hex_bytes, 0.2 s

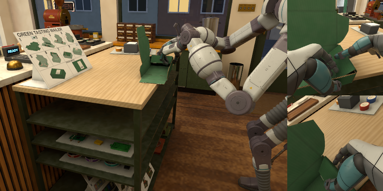R 121 318 1432, -51 65 -56, -43 36 83, 48, tips 31 23 154, 30 94 154, 6 89 153. L 179 325 1355, 13 84 53, 97 0 -24, 24, tips 22 -36 153, 30 -80 155, 6 -80 154. Base. Camera 1240, 0 39 92, 100 -1 0

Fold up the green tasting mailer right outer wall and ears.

8058067D29407E183D94F7ED7F6800800800800800816807800800800800800800D34800800800800800800800800800800800800
